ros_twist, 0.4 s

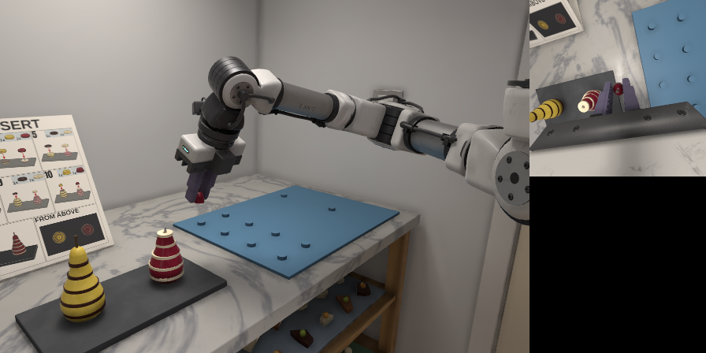R 739 155 142, 44 3 -90, 5 -100 -1, 18. Base. Camera 174 530 352, 70 -67 -25, -69 -72 2

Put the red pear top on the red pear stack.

twist: {linear: {x: -0.061, y: 0.169, z: -0.003}, angular: {x: -0.01, y: 0.01, z: 0.01}}
gripper: {position: 0.017}
cmd_vel: {linear: {x: 0.000, y: 0.000}, angular: {z: 0.000}}
